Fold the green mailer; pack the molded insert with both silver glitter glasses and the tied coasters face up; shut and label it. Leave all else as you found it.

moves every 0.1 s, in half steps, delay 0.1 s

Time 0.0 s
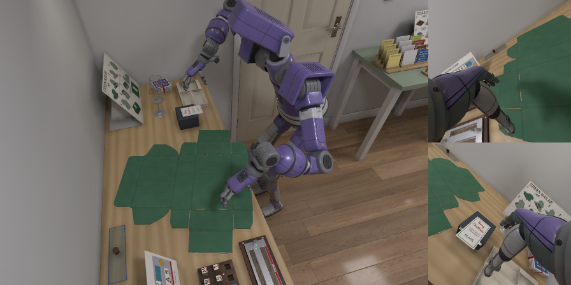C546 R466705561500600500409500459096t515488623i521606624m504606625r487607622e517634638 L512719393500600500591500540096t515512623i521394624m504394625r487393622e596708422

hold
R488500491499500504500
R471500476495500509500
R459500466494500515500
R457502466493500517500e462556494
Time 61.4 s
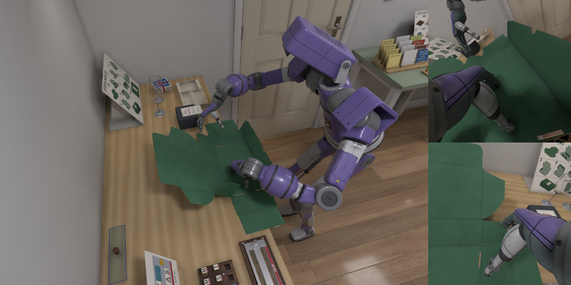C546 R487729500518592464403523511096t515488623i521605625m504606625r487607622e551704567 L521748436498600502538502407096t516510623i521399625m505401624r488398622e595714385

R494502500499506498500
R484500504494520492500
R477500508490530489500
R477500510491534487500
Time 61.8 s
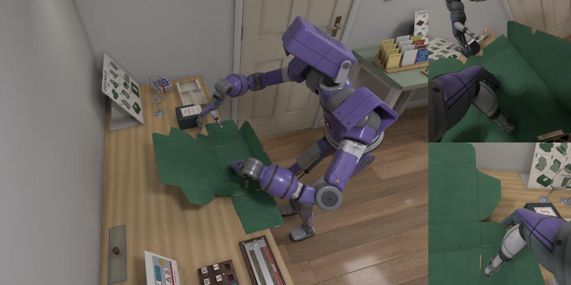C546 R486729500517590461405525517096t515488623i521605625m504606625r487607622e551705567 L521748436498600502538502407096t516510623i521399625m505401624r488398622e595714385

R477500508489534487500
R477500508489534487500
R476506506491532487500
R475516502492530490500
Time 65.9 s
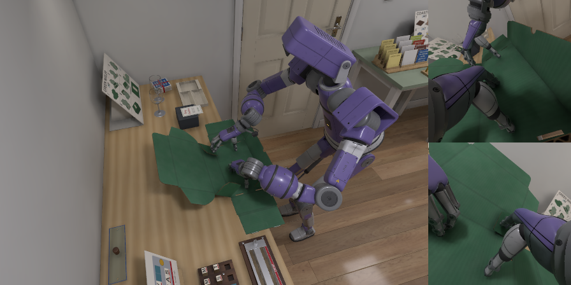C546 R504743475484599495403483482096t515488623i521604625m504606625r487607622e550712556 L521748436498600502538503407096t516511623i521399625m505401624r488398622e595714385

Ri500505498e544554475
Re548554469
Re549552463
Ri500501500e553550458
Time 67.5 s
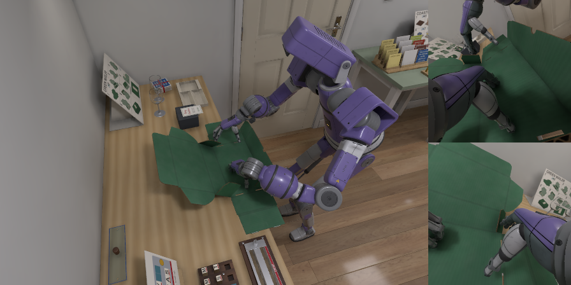C546 R507734484496598481400498507096t515488623i521606624m504606625r487607622e567730544 L521748436498600502538503407096t516511623i521399625m505401624r488398622e595714385

R485482550482526481500
R480482551486520484500
R479486546489510489500
R481492534494494498500
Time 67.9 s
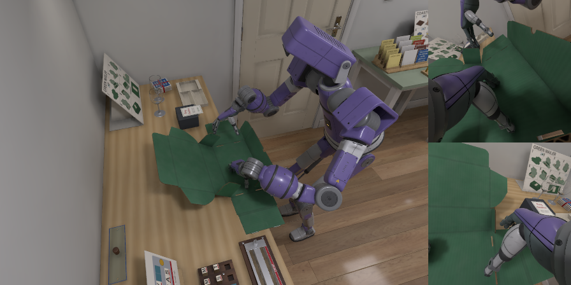C546 R506729493505595469404513524096t515488623i521606624m504606625r487607622e566730544 L521748436498600502538503407096t516511623i521399625m505401624r488398622e595714385

R486498523500478506500
R488500515506470510500
R490502514505466512500
R493504512505464514500
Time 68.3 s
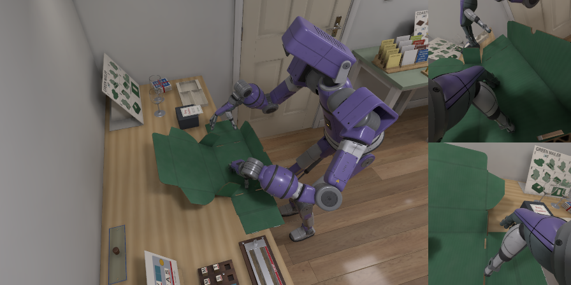C546 R503728499506595468401511512096t515488623i521606624m504606625r487607622e567729549 L521748436498600502538503407096t516511623i521399625m505401624r488398622e595714385

R495504511505464514500
R495504511505466512500
R495504511505464512500
R497506512505464512500
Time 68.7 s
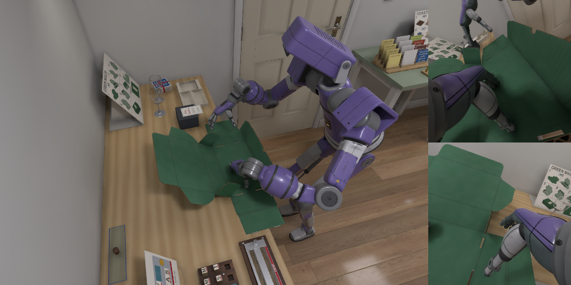C546 R502728502505596473401501486096t515488623i521606624m504606625r487607622e569727557 L521748436498600502538503407096t516511623i521399625m505401624r488398622e595714385

R499506512505464514500
R501506513505464514500
R503506513505466512500
R505506514505466512500
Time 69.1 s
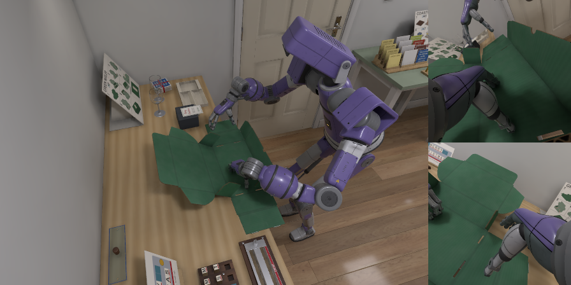C546 R502729505502598478408493460096t515488623i521606624m504606625r487607622e572725565 L521748436498600502538503407096t516511623i521399625m505401624r488398622e595714385

R505506514505464512500
R504506516505464512500
R507508514505464512500
R508508517505464512500
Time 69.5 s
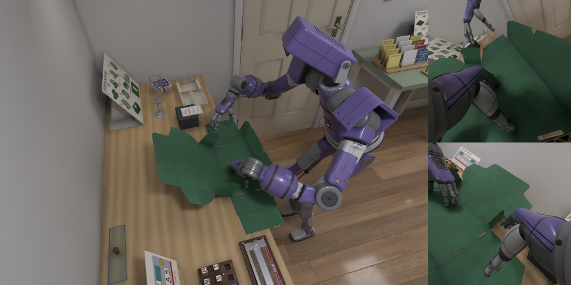C546 R504730508498598482423487438096t515488623i521606624m504606625r487607622e575721571 L521748436498600502538503407096t516511623i521399625m505401624r488398622e595714385

R508508517505468512500
R504506509502480507500
hold
hold
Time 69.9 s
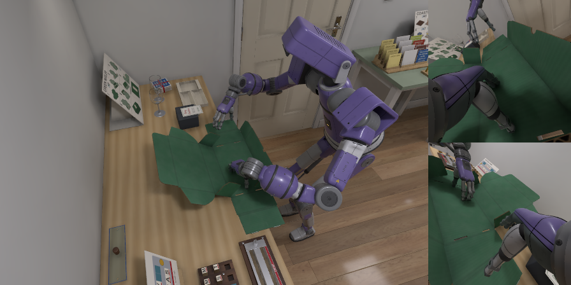C546 R506731512493599484439484422096t515488623i521606624m504606625r487607622e577719576 L521748436498600502538503407096t516511623i521399625m505401624r488398622e595714385

R496502499500500500500
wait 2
R504504509499488504500
R511506520497478512500
R517506527490480516500
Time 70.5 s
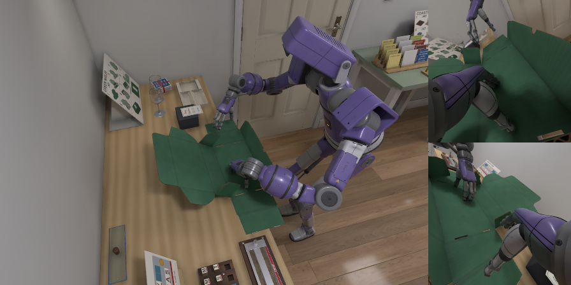C546 R506731512493598484441483421096t515488623i521606624m504606625r487607622e578718577 L521748436498600502538503407096t516511623i521399625m505401624r488398622e595714385

R522506533479486517500
R525506538473490516500
R526506540469494516500
R529506539466496518500
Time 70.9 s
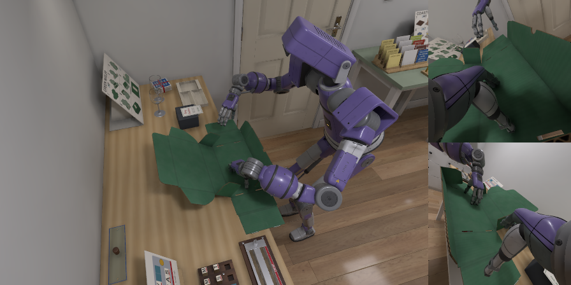C546 R511732519483594470456465417096t515488623i521606624m504606625r487607622e591720580 L521748436498600502538503407096t516511623i521399625m505401624r488398622e595714385

R532508534467498516500
R543510518469500516500
R554514498471502515500
R558516476474504514500
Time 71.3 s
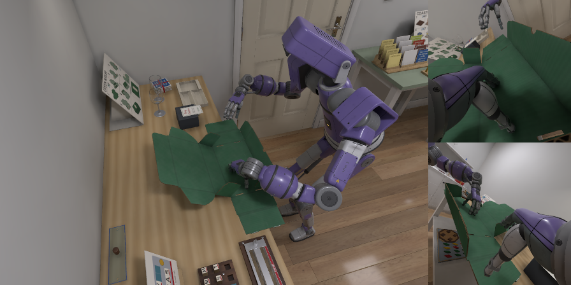C546 R517732525474583450462444427096t515488623i521606624m504606625r487607622e608726574 L521748436498600502538503407096t516511623i521399625m505401624r488398622e595714385

R552516460476504512500
R530512448483504508500
R505506441491500502500
R476498444500492500500e465516484
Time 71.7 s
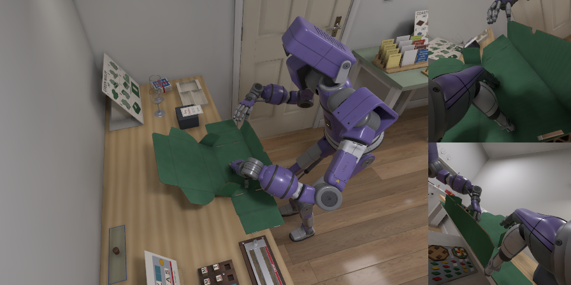C546 R529734517463568437467427441096t515488623i521606624m504606625r487607622e623731561 L521748436498600502538503407096t515511623i521399625m505401624r488398622e595714385

R458494449504484499500
R448490453507476496500
R449484451507468496500
R457484445509464496500
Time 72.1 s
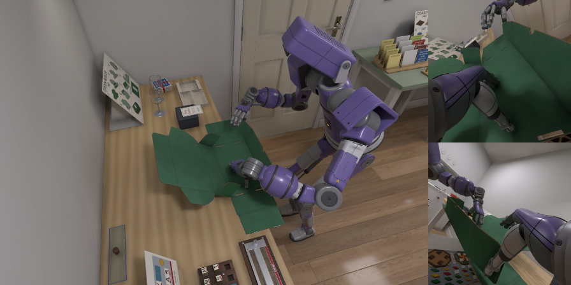C546 R523733506470569434473428436096t516487623i521606624m504606625r487607622e611734561 L521748436498600502538503407096t515511623i521399625m505401624r488398622e595714385

R468488435511464497500t499501500
R482492429511464497500
R497494427509464498500
R513496427506462500500t498502501
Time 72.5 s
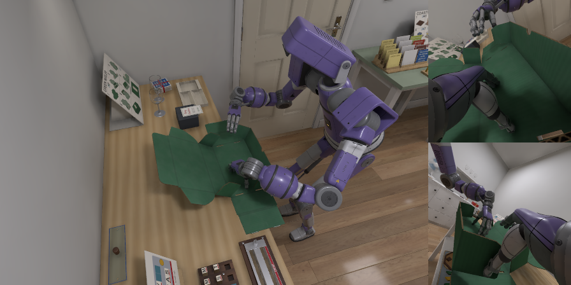C546 R517730494490575434489434426096t516486622i521606624m504606625r487607622e588732562 L521748436498600502538503407096t515511623i521399625m505401624r488398622e595714385

R529502431502464501500t498503501
R543508439500464500500
R554512446500466500500t499504501
R558516460500474500500
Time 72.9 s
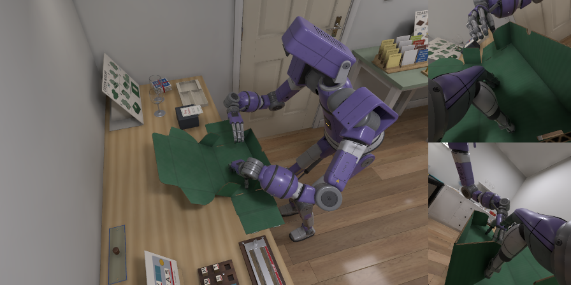C546 R524730480507577436510436424096t514487622i521606624m504606625r487607622e577731556 L521748436498600502538503407096t515511623i521399625m505401624r488398622e595714385

R558516470500482500500t501503501
R537512485
R514506493t502502501
Rt502501500
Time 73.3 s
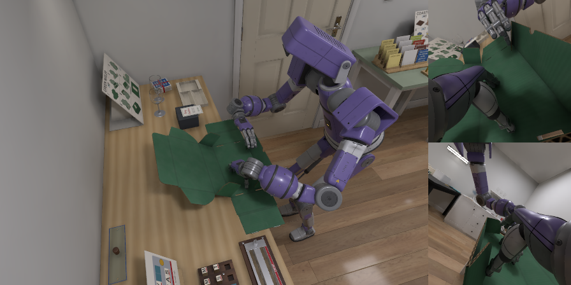C546 R535733473516577438521436426096t514489623i521606624m504606625r487607622e579733554 L521748436498600502538503407096t516511623i521399625m505401624r488398622e595714385

hold
R491502502t501506502i500498501m500496501r500497500
R462496517499508498500t501511501i500492501m500491500r500491500
R433492534499518496500t500515501i500488501m500488500r500488500
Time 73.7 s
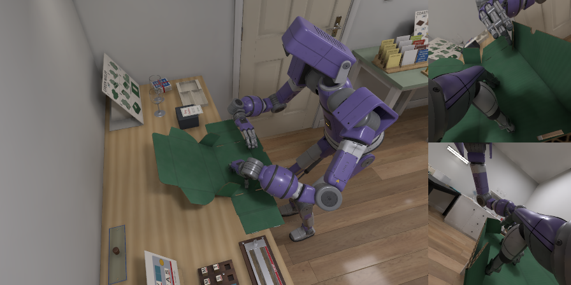C546 R536733473516577438521436426096t515490623i521605624m504606625r487607622e580733554 L521748436498600502538503407096t516511623i521399625m505401624r488398622e595714385

R425492548501528496500t500510500i500491500m500488500r500488500
R433492557501532498500i500495498m500488500r500488500
R449490561500532500500i500493499m500488500r500488500
R459484561502528501500t500501498i500489500m500494500r500494500
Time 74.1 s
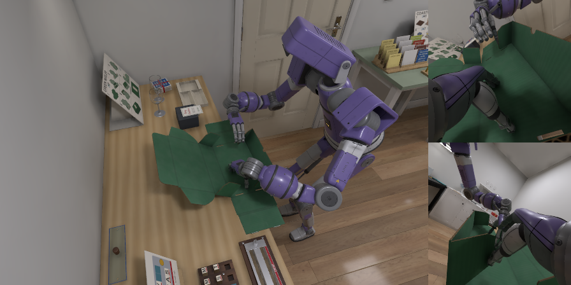C546 R522731483506576436506435424071t515505627i521592626m504590625r488591622e578731558 L521748436498600502538503407096t516511623i521399625m505401624r488398622e595714385

R465482546508518502500t500506499i500495500m499495500r500495500
R468484527515506504500t500509500i500495500r500497500
R467492508523496506500t500502500r500497500
R469500494529488506500t501513499i500489499m500494499
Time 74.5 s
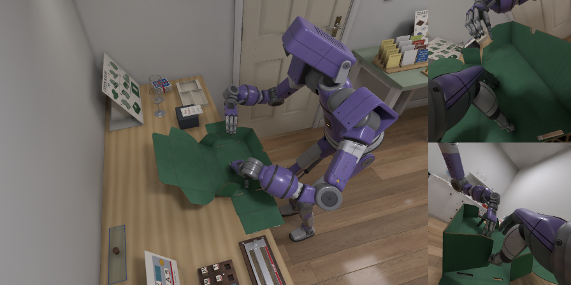C546 R514727493496580440497440420058t515510625i521583625m504582625r488582622e578728564 L521748436498600502538503407096t515511623i521399625m505401624r488398622e595714385

R468504487534486505500t500502500i500498500m500499500
R471504486536486505500t501510499i500495500m500497500
R470504488535486507500t500496500i500504500m500502500
R468504489533484507500m500502500
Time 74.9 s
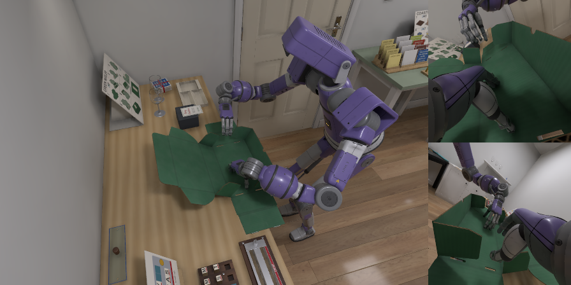C546 R508728492498591460507460409046t515517624i521577625m504579625r488581622e564720564 L521748436498600502538503407096t516511623i521399625m505401624r488398622e595714385

R468504489534484505500
R470504490534486505500
R470502490533486507500
R468502489533486507500t500503500i500497500m500497500r500497500
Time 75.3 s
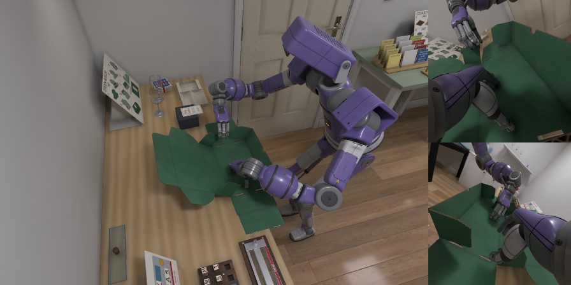C546 R502729491497598483519484403052t515513624i521580625m504580625r488581622e552713558 L521748436498600502538503407096t516511623i521399625m505401624r488398622e595714385

R472510490522490504500t500505500i500495500m500495500r500495500
R475518491t500505500r500495500
R479522494t500504500i500496500m500495500r500495500
R479522494t500504500i500496500m500495500r500495500
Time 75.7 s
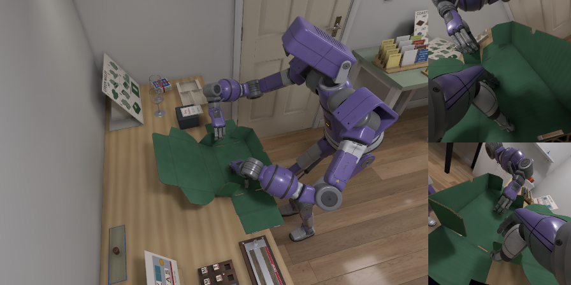C546 R497731490495600498526500403044t515517624i521576625m504576625r488577622e545708552 L521748436498600502538502407096t516511623i521399625m505401624r488398622e595714385

R479524494t500504500i500496500r500495500
R479522494t500504500i500496500m500496500r500495500
R485514496t500504500i500496500m500496500r500495500
R493506496t500504500i500496500m500496500r500495500
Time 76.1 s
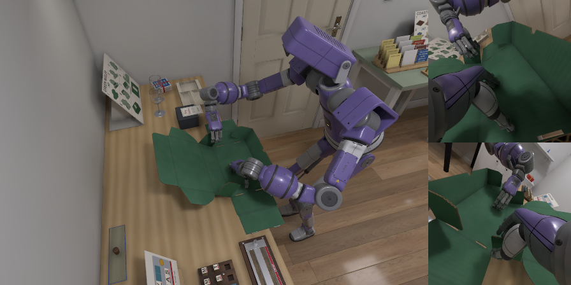C546 R494734489495600498526499403036t515521624i521572625m504572625r488571622e544708550 L521748436498600502538503407096t516511623i521399625m505401624r488398622e595714385

Rt500504500i500496500m500496500r500495500
Rt500504500i500496500m500496500r500495500
Rt500504500i500496500m500496500r500495500
Rt500505500i500496500m500496500r500495500
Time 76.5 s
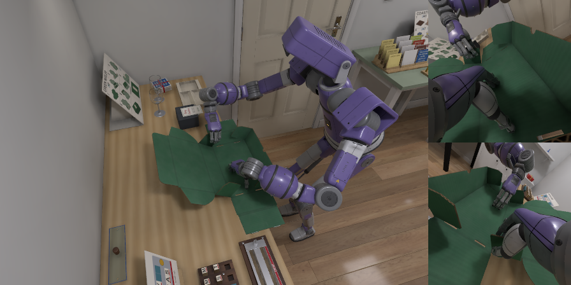C546 R493735489494600498526499403025t515526624i521566625m504566625r488564622e544708550 L521748436498600502538503407096t515511623i521399625m505401624r488398622e595714385

Rt499505500i500496500m500496500r500495500
Rt499505500i500496500m500495500r500495500
Rt500505500i500496500m500495500r500495500
Rt500505500i500496500m500495500r500495500
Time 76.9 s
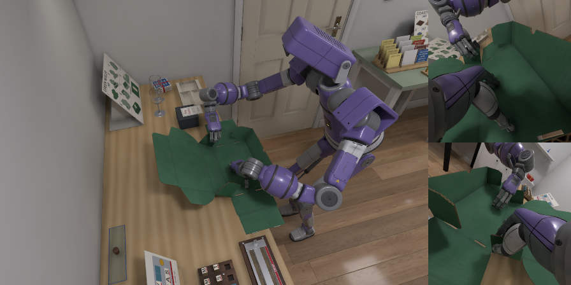C546 R493735489494600498526499403014t515532624i521561625m504561625r488558622e544708550 L521748436498600502538503407096t516511623i521399625m505401624r488398622e595714385

Rt500505500i500496500m500495500r500495500
Rt500505500i500496500m500495500
Rt500505500i500496500m500495500
Rt500500499i500495500r500499499
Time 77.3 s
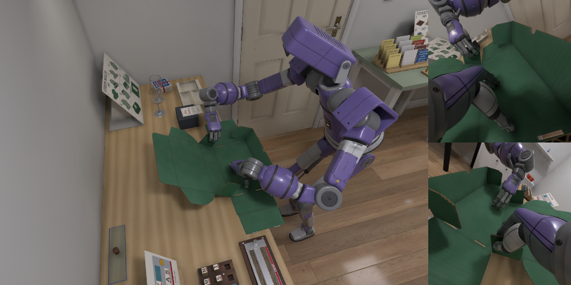C546 R493735489494600498526499403003t515537625i521556625m504554625r488553622e544708550 L521748436498600502538503407096t515511623i521399625m505401624r488398622e595714385

Ri500495500m501500500
Rt501516495i500494498m501496498r500497499
Rt503530488i499489494m501493496r500497499
R498504499499500502500t505539480i499483490m500489494r501495498
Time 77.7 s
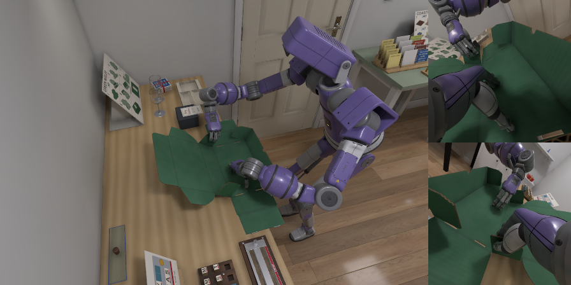C546 R493735489494600498526499403001t515536624i521552626m504553626r487552622e544708550 L521748436498600502538503407096t516511623i521399625m505401624r488398622e595714385

R504506501498500508500t505536481r501493497
R511506505498500514500t505534482i500481490m501488493
R515510506498500516500
R515510506496502515500r502493497
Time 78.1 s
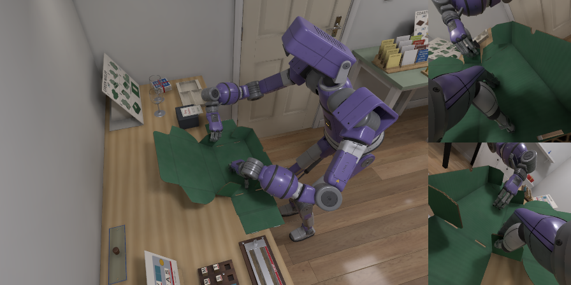C546 R494736489489599497527500404000t514541624i519553625m502552625r487552622e546710552 L521748436498600502538503407096t516511623i521399625m505401624r488398622e595714385

R515512504494502515500
R514512504494502513500
R507508504
hold
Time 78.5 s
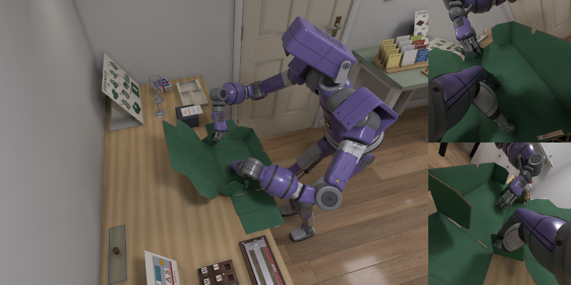C546 R497737490477597493526500404000t514540624i519552625m502552625r488552622e552713558 L521748436498600502538503407096t516511623i521399625m505401624r488398622e595714385

R500504500501500498500
hold
L503522495
L505484497501500498500
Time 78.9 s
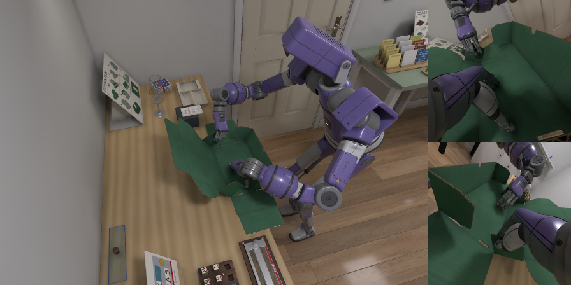C546 R497737490476597493527500404000t514540624i519552625m502552625r488552622e553714558 L521748436498600502538503407096t516511623i521399625m505401624r488398622e595714385

L508440502506500500500
L518404517517500507500
R499504502 L532396529526496511500t500501500m500499500
L541402534532494513500
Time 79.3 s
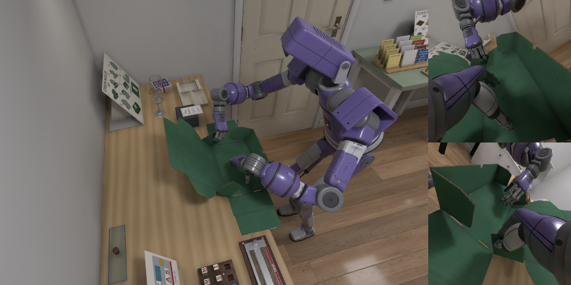C546 R497737490476597493527500404000t514541624i519553625m502552625r488551621e553714559 L523738437497600507537508408093t515507624i521399625m504399626r488398622e596712383

L544414537534494513500
L554446546534494513500
L564478556535494516500t500498500i500502500m500502500r500502500
L570504562537494516500t500495501i500504501m500501500
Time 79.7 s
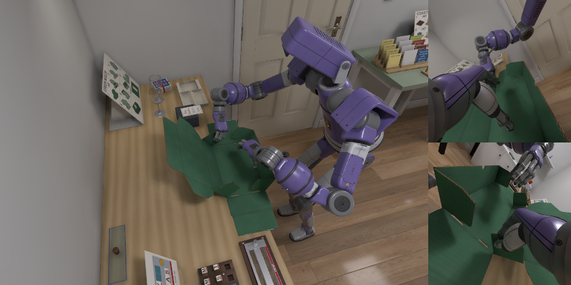C546 R497737490476597493527500404000t514541624i519553625m502552624r488551621e553713558 L531721445487596526539529413095t515508624i521399625m504398625r488398622e605714380

L574518563535494518500t500498500i500501500m500502500
L576524566535494518500t500495501i500503501
L574522565535494518500t500489502i500506501m500503500
L573524567535494516500t501502500i500499500m500501500
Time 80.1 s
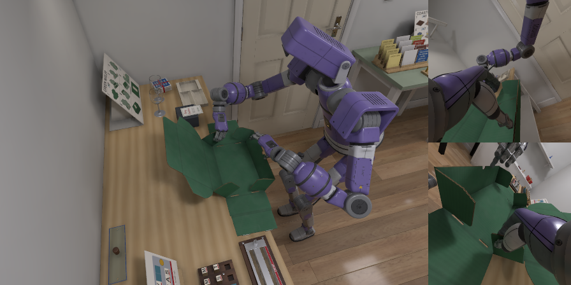C546 R497737490476597493527500404000t514541624i519553625m502552624r488551621e553713558 L547722460473582551537557427088t514504625i521402626m504400625r488400622e627723384

L567530568533494515500t501506499i500497499
L550546569527494514500m500499500
L532564573522496512500t500503499
L521576576518498511500
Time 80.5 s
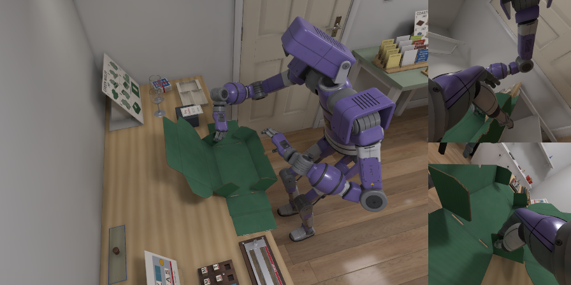C546 R497737490476597493527500404000t514541624i519553625m502552624r488551621e553713558 L560728475462564566533576445089t515505625i521401626m504401625r488400622e649729396

L515582576516498510500
L511584575514496510500
L502576569512496509500
L481556549
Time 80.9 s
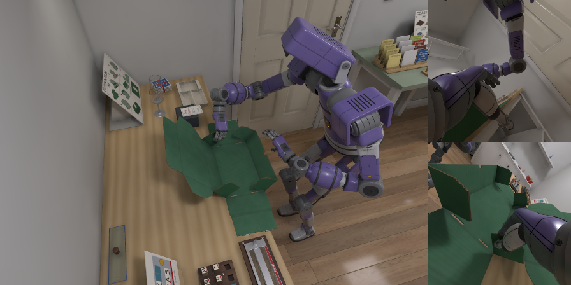C546 R497737490476597493527500404000t514541624i519553625m502552624r488551621e553713558 L563742489457554572529584455090t515506624i521401625m504401625r488400622e656734417

R501506502499502502500 L457536530503500503500
R507510506497502512500t504534482 L445512510
R514516510494500521500 L447498498
R517520513493500525500 L455486492
